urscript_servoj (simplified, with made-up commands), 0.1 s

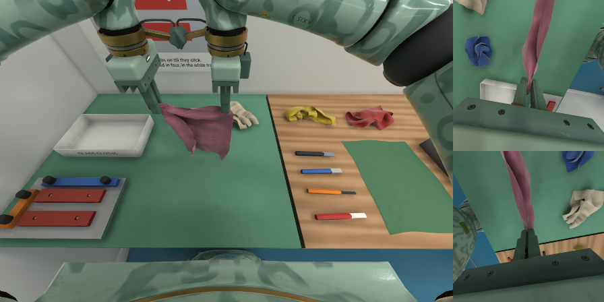R joints 111 11 -81 91 144 -125 35, 463 3 1056, -1 1 -100, 100 0 -1, 2. L joints 109 39 -79 107 149 -131 27, 464 167 1056, -1 0 -100, -100 0 1, 10. Torso joints 268. Base. Head 0 55. Camera 168 0 1292, 57 0 -82, 0 -100 0
right: servoj([1.9291, 0.1972, -1.4104, 1.5809, 2.5152, -2.1745, 0.6068])
right: rq_move(250)
left: servoj([1.9014, 0.6889, -1.3747, 1.8642, 2.6081, -2.2837, 0.4703])
left: rq_move(232)
set_torso([0.268])
set_base([0.000, 0.000, 0.0000])
set_head([-0.0014, 0.9596])

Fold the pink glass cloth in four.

right: servoj([1.9519, 0.1939, -1.4100, 1.5624, 2.5447, -2.1870, 0.5961])
right: rq_move(244)
left: servoj([1.9314, 0.6864, -1.3823, 1.8465, 2.6392, -2.2970, 0.4690])
left: rq_move(238)
set_head([-0.0038, 0.9613])
